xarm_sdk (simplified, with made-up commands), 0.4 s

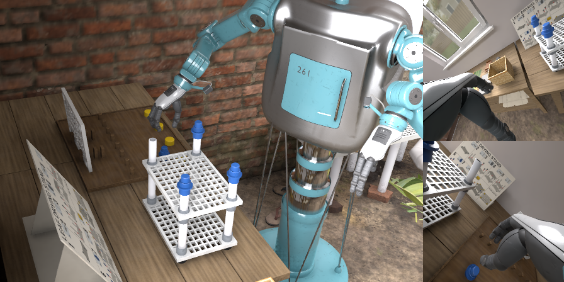R 338 -395 172, 1 0 -100, 91 -42 1, 40, tips 15 19 124, 21 74 125, 4 74 125. L 387 272 310, 0 0 -100, -100 0 0, 96, tips 15 12 123, 21 -106 124, 4 -106 125. Base. Camera 1481 523 1037, -71 -46 -53, -58 81 7
right.set_servo_cartesian([338.3, -395.5, 172.1, 179.4, 0.0, 65.2])
right.set_gripper_position(358)
right.move_thumb(15.5, 18.7, 124.5)
right.move_index(20.8, 73.9, 125.5)
right.move_middle(4.0, 74.3, 125.0)
left.set_servo_cartesian([386.5, 271.8, 309.5, 180.0, -0.1, -90.0])
left.set_gripper_position(850)
left.move_thumb(15.1, 12.0, 123.1)
left.move_index(21.2, -105.7, 124.2)
left.move_middle(4.1, -106.2, 125.3)
base.move(0.0, 0.0, 0.0)

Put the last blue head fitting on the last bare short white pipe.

right.set_servo_cartesian([309.1, -423.9, 89.9, 180.0, -0.2, 54.5])
right.set_gripper_position(360)
right.move_thumb(15.5, 18.5, 124.4)
right.move_index(20.8, 74.0, 125.5)
left.set_servo_cartesian([386.8, 271.9, 309.6, 180.0, 0.0, -90.0])
base.move(0.0, -0.1, 0.0)
